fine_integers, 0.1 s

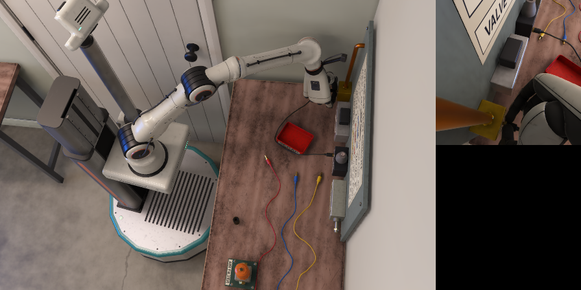R 731 440 78, 34 50 -80, 10 -86 -50, 0, tips 24 52 154, 26 79 157, 9 65 89, -15 61 79, -31 60 72. Base. Camera 727 -517 1739, -21 34 -92, 95 29 -11
73089,44048,7833,-25613,-116,-4872,0,2413,5169,15431,2609,7861,15678,941,6456,8881,-1461,6104,7929,-3127,5978,7174,0,0,0

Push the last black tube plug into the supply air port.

72748,44018,7852,-25620,-102,-4845,33,2470,6981,14464,3002,5996,14481,942,6454,8891,-1427,6135,7884,-3047,5985,7192,-19,-6,1
